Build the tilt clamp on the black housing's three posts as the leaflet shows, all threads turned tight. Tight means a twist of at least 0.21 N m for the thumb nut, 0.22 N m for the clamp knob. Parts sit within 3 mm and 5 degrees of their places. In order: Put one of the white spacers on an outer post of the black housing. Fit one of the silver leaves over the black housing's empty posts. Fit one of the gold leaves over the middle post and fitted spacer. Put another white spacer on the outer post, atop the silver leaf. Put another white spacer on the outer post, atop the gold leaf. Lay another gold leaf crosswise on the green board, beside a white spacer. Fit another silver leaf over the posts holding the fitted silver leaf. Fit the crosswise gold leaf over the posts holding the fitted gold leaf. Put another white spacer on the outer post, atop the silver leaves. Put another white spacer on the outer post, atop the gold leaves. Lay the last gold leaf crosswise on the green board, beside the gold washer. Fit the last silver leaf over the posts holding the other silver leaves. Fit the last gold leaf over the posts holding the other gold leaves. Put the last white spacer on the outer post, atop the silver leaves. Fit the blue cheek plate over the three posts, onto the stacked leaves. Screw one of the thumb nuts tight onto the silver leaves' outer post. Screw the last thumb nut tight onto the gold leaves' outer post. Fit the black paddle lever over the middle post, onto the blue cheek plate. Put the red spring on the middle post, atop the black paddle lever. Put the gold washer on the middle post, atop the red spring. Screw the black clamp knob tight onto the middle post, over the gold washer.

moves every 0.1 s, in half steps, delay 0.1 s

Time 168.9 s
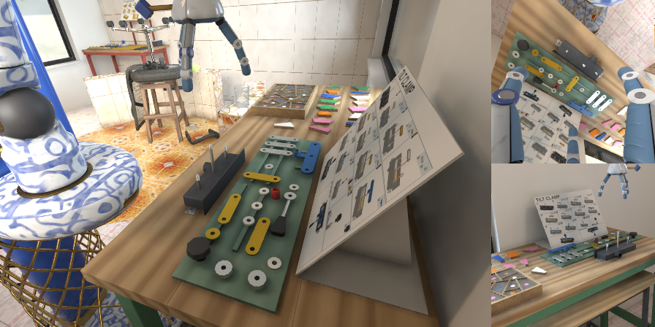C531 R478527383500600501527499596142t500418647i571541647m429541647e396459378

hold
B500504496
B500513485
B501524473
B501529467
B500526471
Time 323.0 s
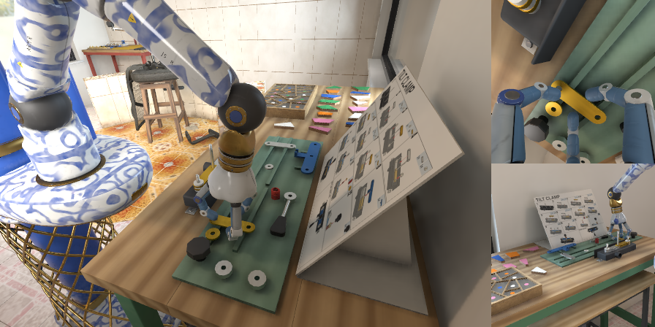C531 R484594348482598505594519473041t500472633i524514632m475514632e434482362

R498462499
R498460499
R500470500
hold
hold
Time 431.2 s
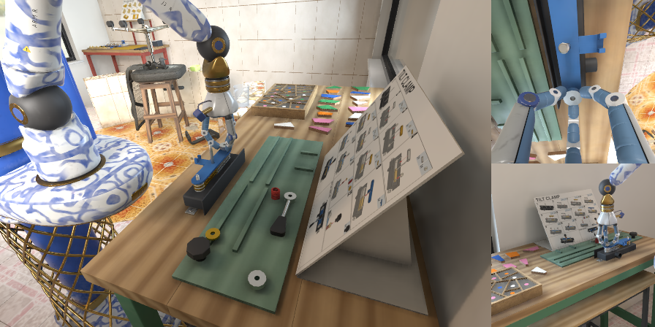C531 R480579409500600501455499589023t500480647i517510647m484510646e420467383

R500498500500614500500
R498500499500612500500i487491493
R498500499500612500500
R498498499499614502500
R498498499499612502500
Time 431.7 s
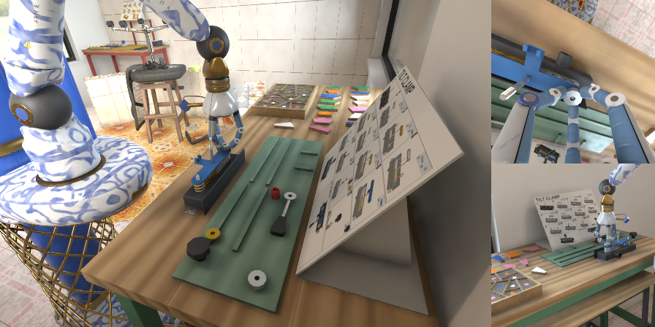C531 R480579409500600501556499583023t500480647i516510647m483510646e419466389

R497500501500614500500
R497500501500614500500
R497500501500614500500
R497500501500612500500
R497498501500612500500
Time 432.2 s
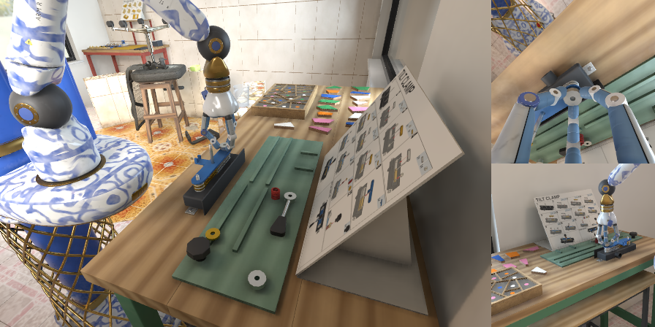C531 R480579409500600501600500491023t500480647i516510647m483510646e418465394

R497500501500612500500
R497500501500612500500
R497498501500612500500
R497498501499610502500
R497500501499612502500
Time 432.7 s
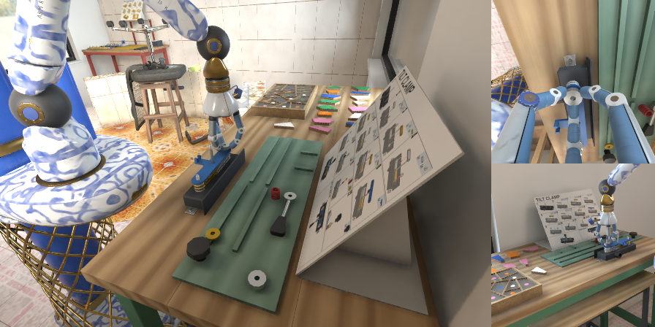C531 R480579409500600501542500409023t500481647i517511647m484510646e417465399

R497500501500614500500
R497500503498612499500
R497500501498612499500
R499500502500608500500t500509496i489492495m509491495
R499500502500590500500t500503499i496497499m503497499
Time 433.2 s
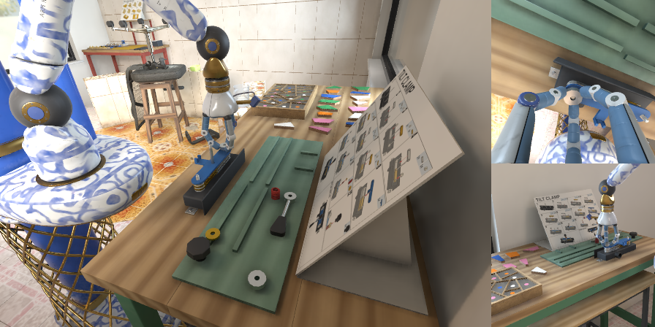C531 R480579409500600500441500419023t500480647i517510647m484511646e417465404

R499498502499560502500t500499500i500501500m499500500
R499500502499512502500t500499500i501501500
R500500500500462500500t500498500m498501500
R498498499500422500500t500498500i501501499m497501500
R498496499500400500500t500494500i504502499m495503500
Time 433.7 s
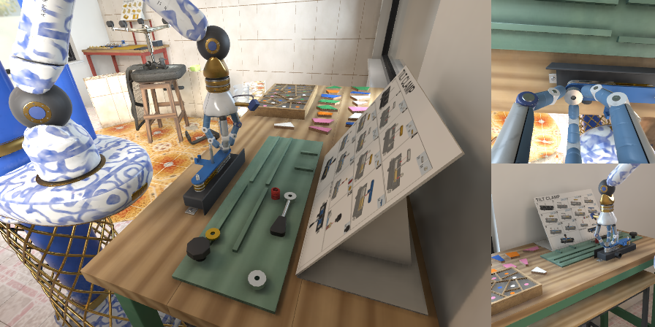C531 R480579409500600500437500422029t500477647i520512647m482512647e417465405

R500494500500390500500t500494499i505502499m495502500
R500492500502386501500t500496500i504501500
R500494500502388501500t500499500i502500500
R501496498500386500500
R500496500500388500500m499500500
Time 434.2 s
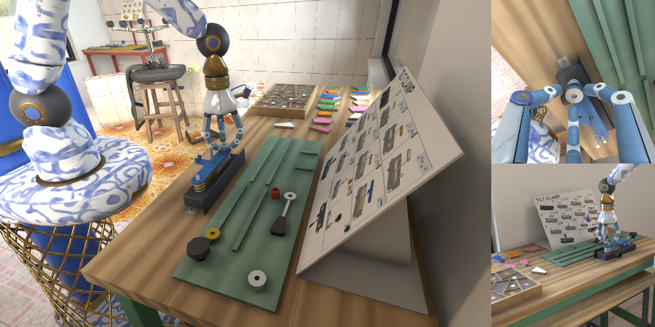C531 R480578409500600500536500407038t500472647i524513647m477514647e416465400

R500498500502388501500
R501500498502390501500
R500500500500388500500
R500500500500388500500
R500500500500386500500
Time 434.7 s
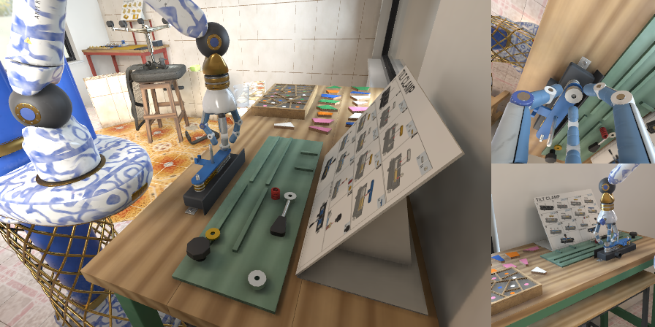C531 R480578409500600500597500475038t500473647i524513647m477514647e417465396

R500500500500388500500
R500500500500386500500
R500500500500388500500
R500498500499388502500
R500498500499386502500
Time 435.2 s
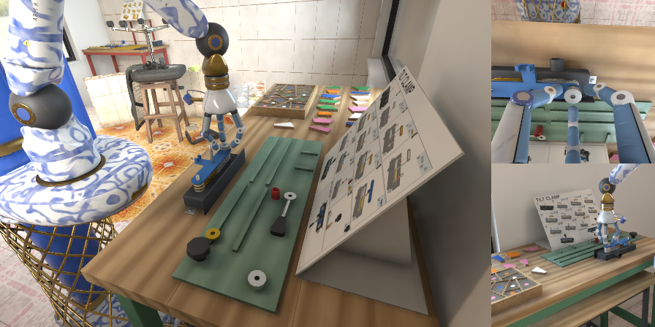C531 R480578409500600500561500579038t500473647i524513647m477514647e418465391

R500500500500386500500
R501500498502388501500
R500500500500388500500
R500500500500386500500
R500500500500388500500
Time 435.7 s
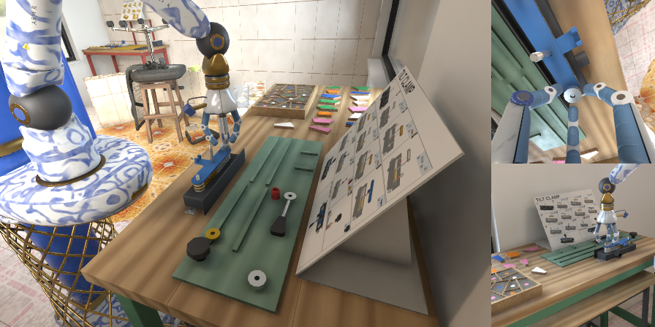C531 R480578409500600500470500595038t500473647i524513647m477514647e419466386

R500502500500388500500
R500506500500386500500
R500508500500388500500
R500508500500392500500t500504500i497499500m503498500
R498504499500412500500t500506500i496498500m505497500
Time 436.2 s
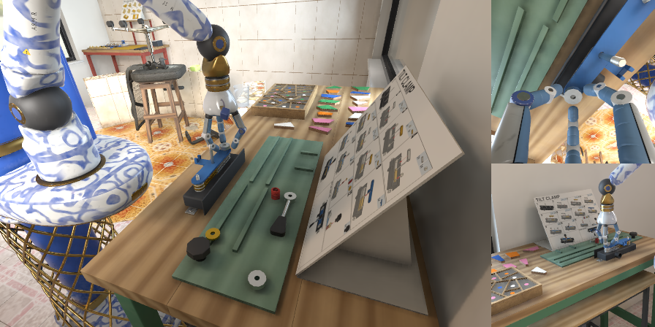C531 R480579409500600500402500521038t500473647i524513647m477514647e421468379

R498502499500436500500t500506500i496498500
R500500500500466500500t500506500i496498500m505497500
R500500500500490500500t500501500i496498500m505497500
Rt500500499i496498500m505497500
Ri498499500m500500499
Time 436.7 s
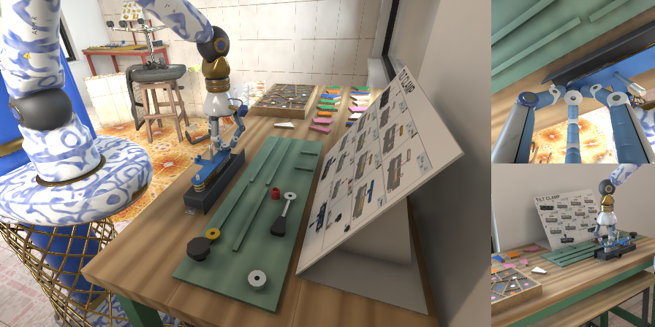C531 R480579409500600500402500481026t500478648i519511647m483510647e422469375

R500500500500504500500t500509497i494497497m507496496
R500500500500524500500t500518493i483491491m517490490
R500498500500548500500t500526488i473485482m527484482
R498498499500578500500t500521490i477487486m523486486
R498498499500602500500t500522488i474486483m525485483
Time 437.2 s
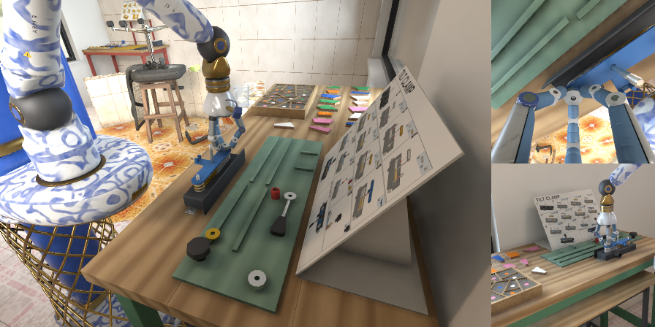C531 R480580409500600500400500506022t500480647i518509646m485509646e422469377

R498498499500612500500t500524487i472485481m527483480
R498498499500614500500t500527485i469485478m530481477
R498498499500614500500m529480477
R497498501500614500500
R497498501500616500500i469486478
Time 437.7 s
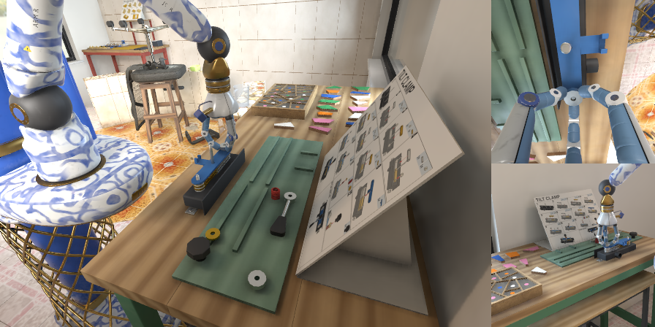C531 R480580409500600500455500589021t500481646i518508646m485510646e420467384

R497498501500612500500
R497498501500614500500
R497498501500614500500
R497498501500614500500i469487479m529479477
R497498501500614500500
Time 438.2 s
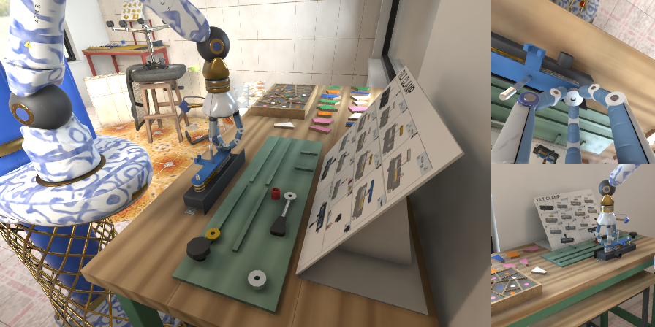C531 R480580409500600500564500577021t500481646i517508646m484510646e419466391

R497498501500612500500
R499498502500612500500
R499498502500614500500
R499498502500610500500
R500498500500598500500
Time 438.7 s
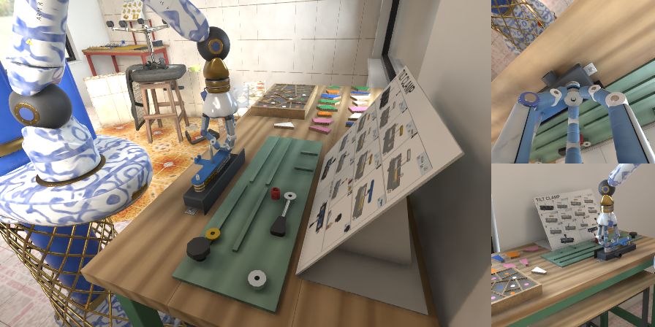C531 R480580409500600500600500493021t500482646i516509646m484510646e418465395

R498498499500584500500
R498498499501568498500
R498498499501554498500t500520490i474490485m524482483
R498498499500540500500i474490484
R500498500500530500500t500523488i471488481m527479479
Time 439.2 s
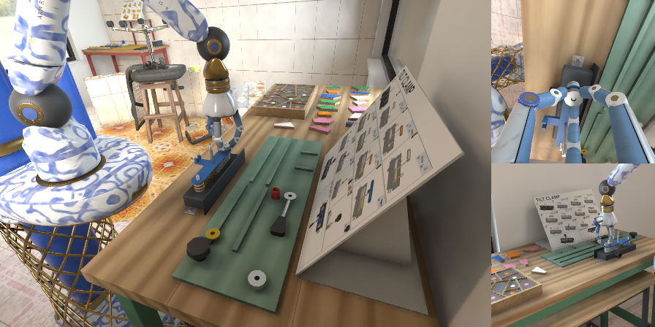C531 R480580409500600500571500430022t500482646i517510646m484510646e418465399

R498498499500526500500t500525486i468486478m530478476
R498498499500526500500
R498498499500526500500
R498498499500524500500i468487478
R498498499500518500500
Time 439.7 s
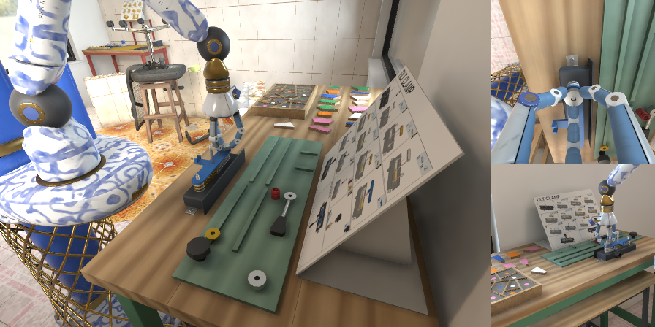C531 R480580409500600500554500416021t500482646i517509646m484510646e418465399

R498498499500512500500
R498498499500508500500
R498498499500508500500
R498498499500508500500
R498498499500508500500
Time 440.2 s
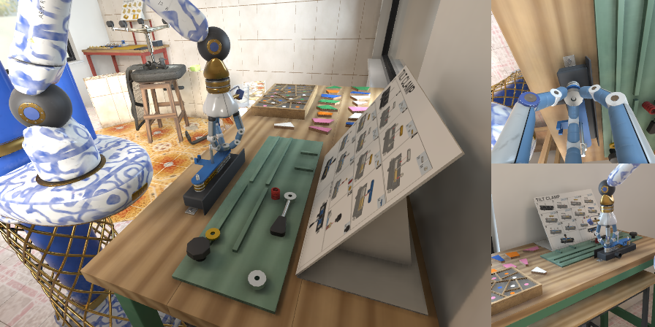C531 R480580409500600500544500410021t500482646i517509646m484510646e418465400

R498498499500508500500
R498498499500508500500
R498498499500508500500
R498498499500508500500
R498498499500508500500i467488478m529477476
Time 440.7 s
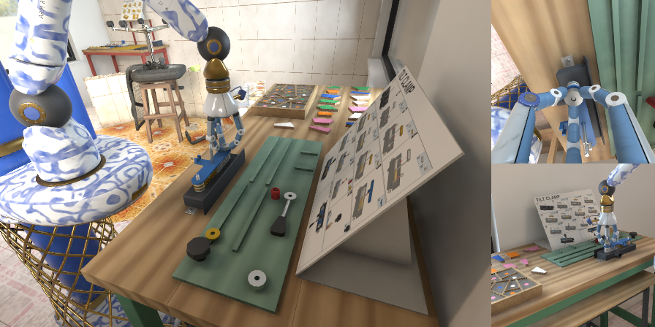C531 R480580409500600501537501407021t500482646i517509646m484510646e418465400

R500500500500500500500
hold
hold
hold
hold
R498498499500510500500
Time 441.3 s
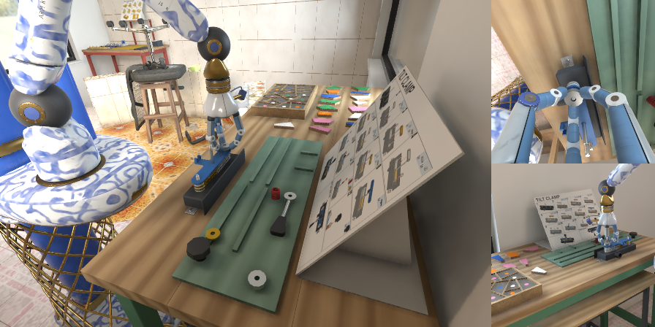C531 R480580409500600501537501407021t500482646i516510646m484510646e418465400

R498498499500520500500
R498500499500526500500
R498500499500526500500
R498498499500526500500
R498498499500528500500
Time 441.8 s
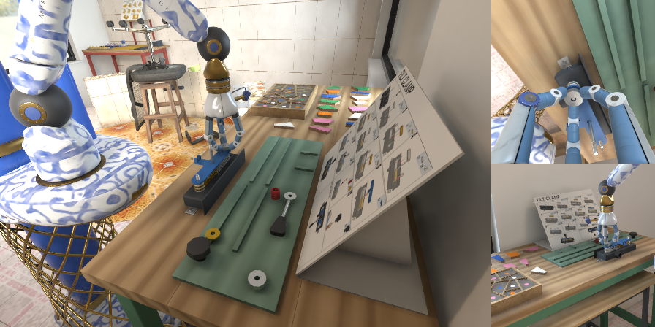C531 R480580409500600501519501402022t500482646i517510646m484510646e418465401

R498500499500526500500
R498500499500526500500
R498498499500526500500
R498498499500528500500
R498500499500528500500
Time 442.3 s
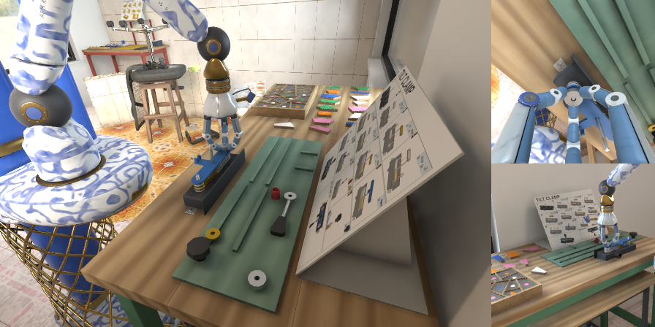C531 R480580409500600501495501400021t500482646i517509646m484510646e417465402

R497498501500526500500i467489478m530477475
R498498499500526500500
R498500499500526500500
R497498501498520499500
R498498499500514500500t500524486i466491478m529475475
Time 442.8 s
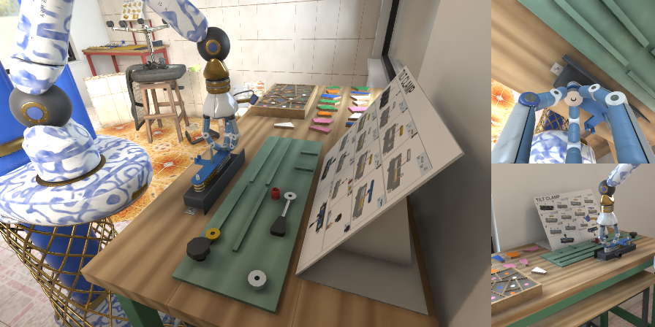C531 R480580409500600501472501404021t500482646i518508646m485511646e417465403

R498498499500510500500
R498498499500510500500
R498498499500510500500i465493478m528474475
R498498499500510500500
R497498501500510500500
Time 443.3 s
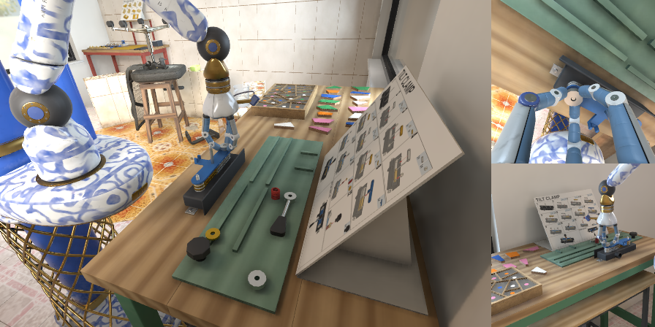C531 R480580409500600501464501407021t500482646i518508646m485512646e417465404

R497498501500510500500m527473476
R498498499500510500500
R498498499500510500500
R497498501500512500500t500524487i465494478
R497498501500512500500
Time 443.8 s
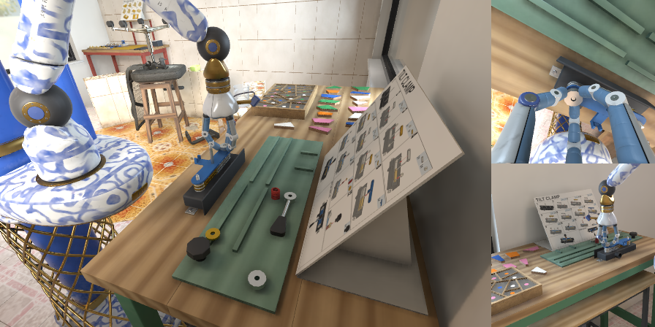C531 R480580409500600501457501410021t500482646i518508646m485511646e417466404

R498498499500510500500
R498498499500510500500
R497498501500510500500i464495478m526472475
R497498501500510500500
R497498501500510500500
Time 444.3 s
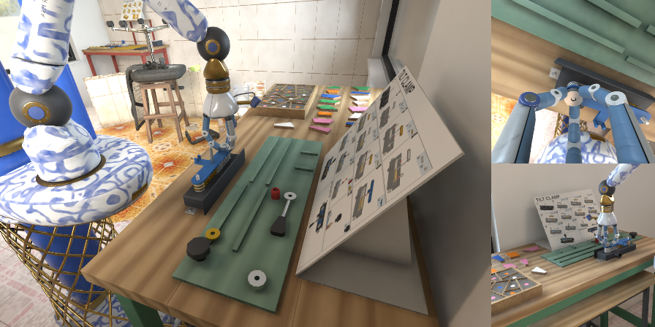C531 R480580409500600501450501413021t500482646i518508646m485511646e417466404

R500500500500498500500
hold
Rt500523487i464496478m526472475
hold
hold
R497498501t500517492i474492485m521479484
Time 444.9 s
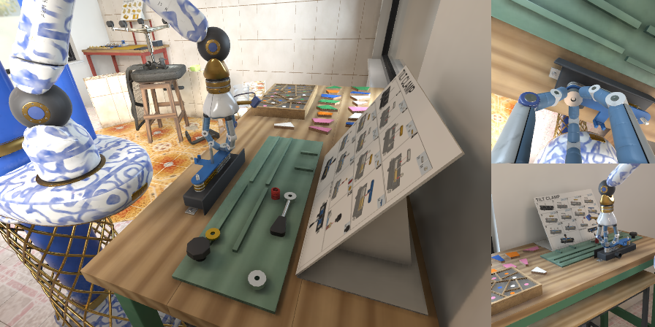C531 R480580409500600501451501413021t500482646i517509646m484511646e417466405

Rt500505498i492499497m506493497
Rt500499500i500501500m499500500
Rt500499500i501501500m499500500
Rt500499500i500502500m498500500
Rt500498500i500502500m498500500
Rt500493500i504504500m494502500
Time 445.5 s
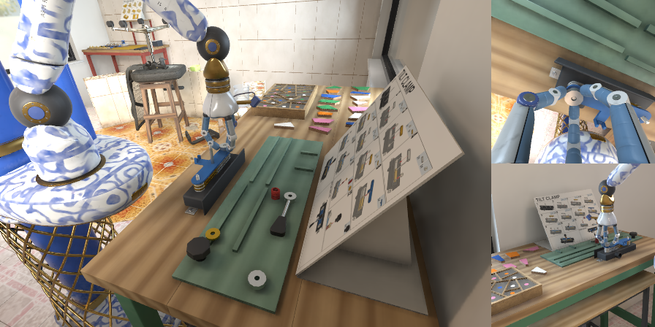C531 R480580409500600501450501413027t500480647i520510646m482512647e417466405

Rt500493500i505505500m494502500
Ri505505500
Ri502502500
R501496498t500500499i499500500
R501480498t500501500m500499500
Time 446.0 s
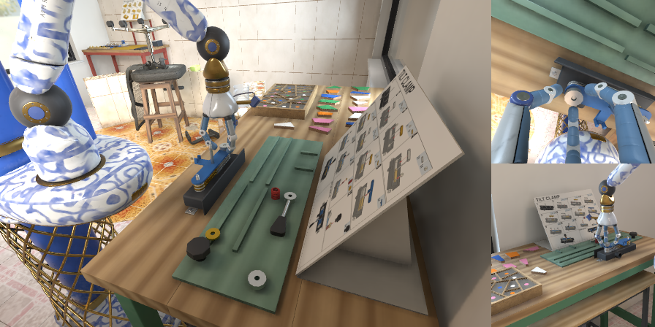C531 R480580409500600501450501413040t500472647i525515647m476514647e417466405

R502462494500498500500
R509446476500488500500
R519444449500476500500
R530470417500462500500
R539498393500450500500
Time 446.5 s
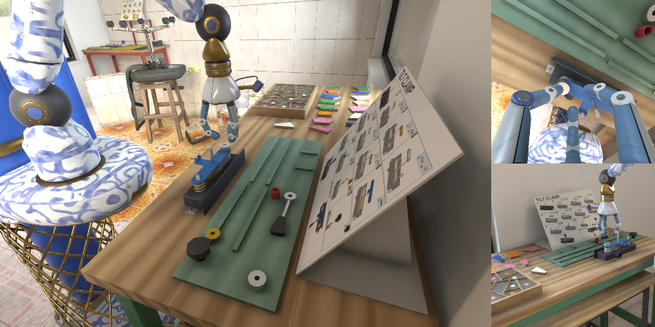C531 R483568401501600501462501408038t500473647i523514646m476513647e413463401

R543514384499444502500
R542518381500444500500
R538520380500442500500
R532520378498440499500
R527520376499436497500
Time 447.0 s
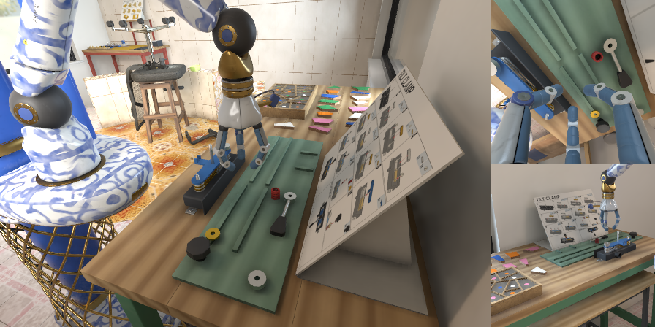C531 R494572369499600501514501401038t500473647i523514646m476513647e425469390

R518520375499434497500
R512522374498430499500
R505524376500430500500
R499524376500430500500
R494524376499430497500
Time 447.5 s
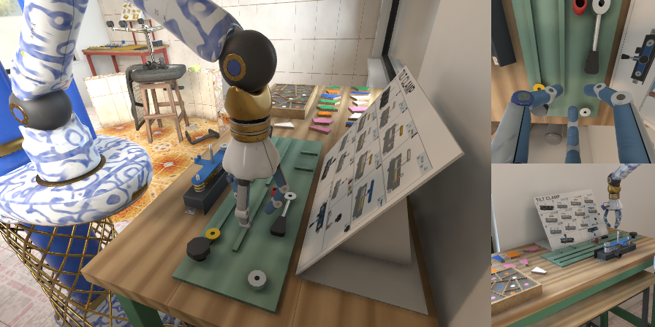C531 R498579335499600501570501428038t500473647i523514646m476513647e434479371

R493526397499440497500
R495528426498456499500
R499524463498478499500
R500516489
hold
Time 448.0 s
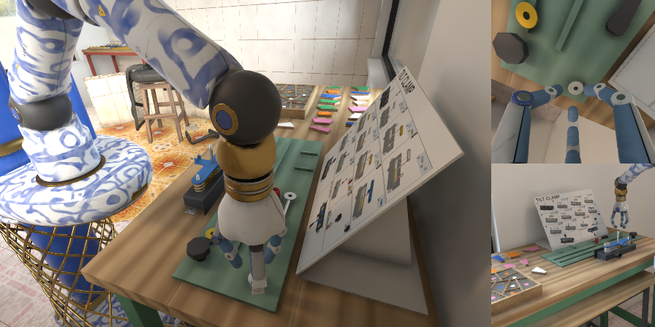C531 R497585314500600500592500461038t500473647i523514646m476513647e436488356

R499502502500500500500
hold
hold
hold
R506514502500498500500
R509528503
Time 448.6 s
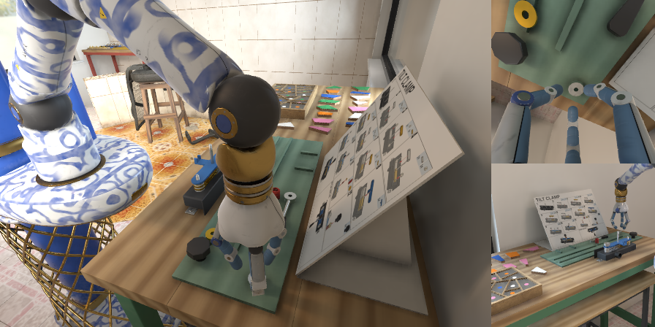C531 R497586315500600500592500461038t500473647i523514646m476513647e436488356

R506532502
R501528503
R499516502
hold
R500500500
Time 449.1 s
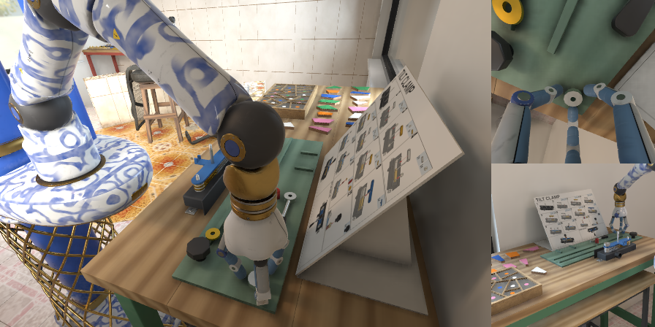C531 R498593315500600500593500462038t500473647i523514646m476513647e438492355

Rt500505500i496497500m505498500
hold
Rt500505500i496497500m505498500
Rt500505500i496497500m505497500
Rt500505500i496498500m504497500
Rt500501500i496498500m500499500
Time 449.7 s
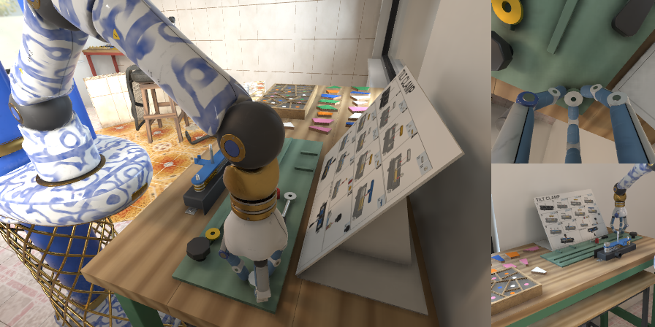C531 R498593315500600500593500462026t500480647i519511647m482511647e438492355

Rt500503498i497498498m504497498
Rt500507496i492495496m509494495
Rt500511495i489493494m514492493
Rt500509497i491495496m511494495
Rt500508497
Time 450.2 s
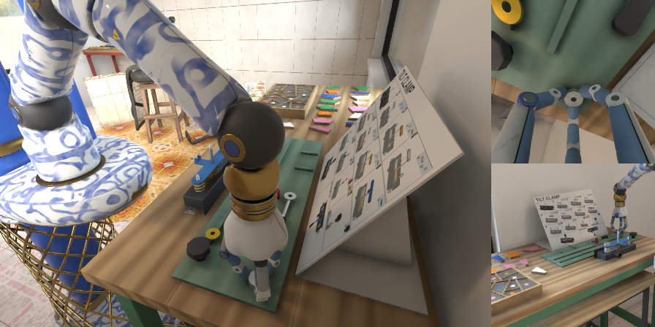C531 R498593315500600500593500462023t500481646i518510646m483511646e438492355

hold
Rm510493495
hold
hold
R500486500498498499500
R496472505498494499500
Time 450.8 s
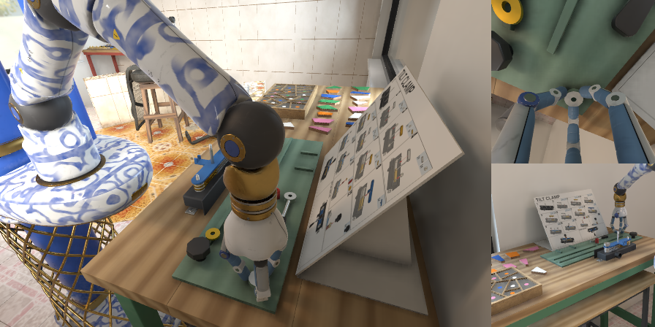C531 R498593315500600500593500462023t500481646i518510646m483511647e438492355

R485464529500478500500
R473462556502460501500
R460464581502442501500
R451468597500428500500t500509497i489495495m511492495
R449470603499424502500t500510496i488494494m513492494
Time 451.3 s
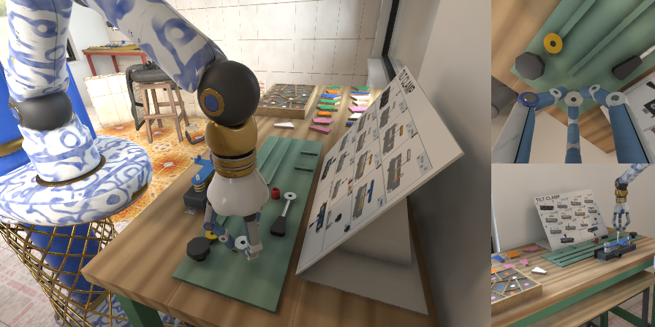C531 R491584329501600500600499496023t500481646i517510646m483511647e431481361

R449468605501422503500t500511495i486493493m514491493
R447470602501422503500
R447470604501422503500
R449470605501424503500
R451474597501428503500
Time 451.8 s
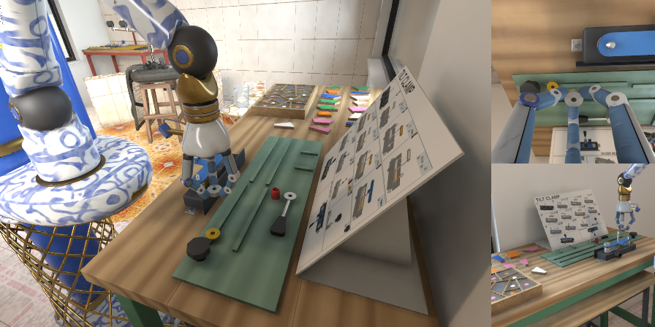C531 R477576357501600499577500563023t500481646i517510646m483511647e415466373

R460488581501440503500
R470500557502456501500
R485508531504476501500t500508497i489494495m512492494
R497510509t500507497i490495496m511493495
Ri491496496m510493495
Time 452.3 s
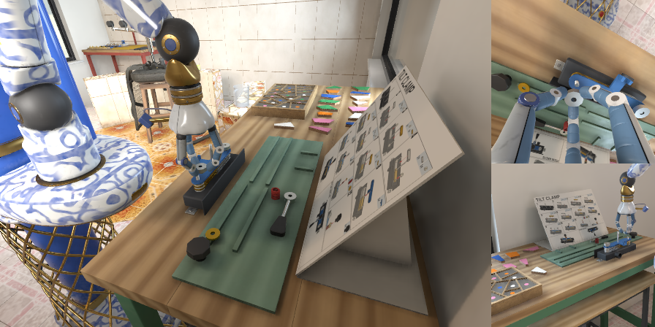C531 R469574372500600500545500589023t500481647i517510646m482511647e405461381

hold
hold
hold
hold
R497500501
R493500502
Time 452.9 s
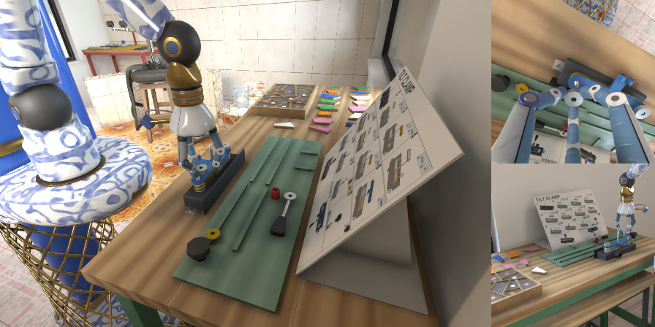C531 R469575372500600500546500589023t500481647i517510646m482510647e406461380

R490500503
R488500504
R490502505
R490502503
R493504502
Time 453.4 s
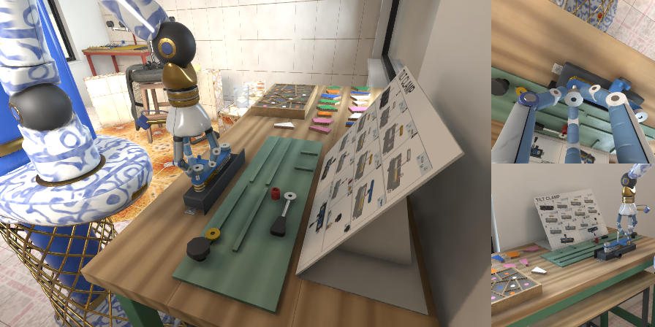C531 R467575373500600500546500589023t500481647i517510646m482510647e404461381

R496506500
R499508502
R500508500
R500508500
R500506500
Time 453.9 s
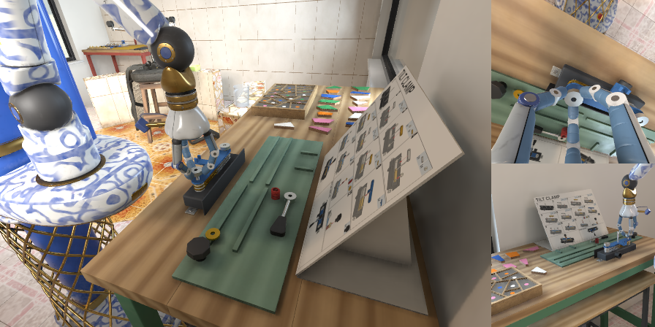C531 R466577374500600500546500589023t500481647i517510646m482510647e405461381

R500506500
R500506500
R500506500
R498506499i490495495m512494494
R500498500t500509496i489494495m513493494
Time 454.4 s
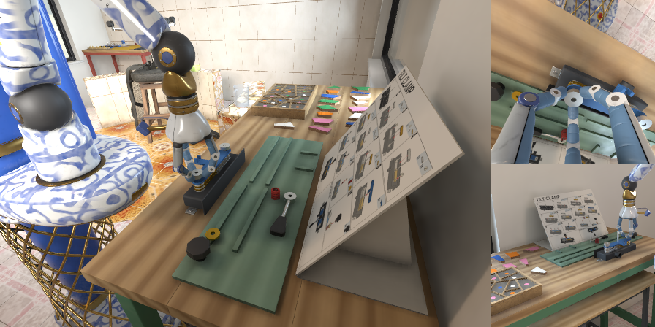C531 R466579374500600500546500589023t500481647i517510646m482510647e406461380

R500498500
hold
hold
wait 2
R497500501500522500500
R497500501500550500500
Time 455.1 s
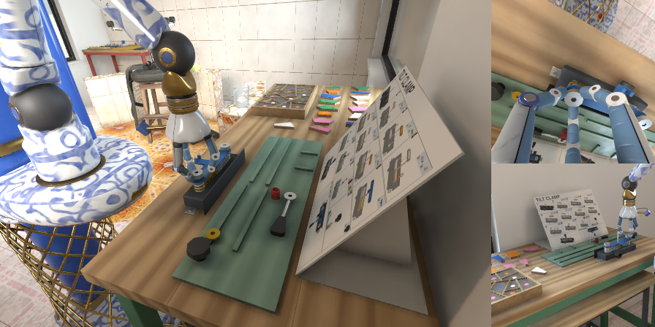C531 R466579373500600500547500588023t500481646i517510646m482511646e406461381

R497498501500580500500t500507497i491496496m511493495
R497498501500602500500t500508497i490495495m512492494
R499500502498612499500t500509496i488495494m514491493
R499500502498614499500t500510496i486494494m515490492
R499500502500612500500
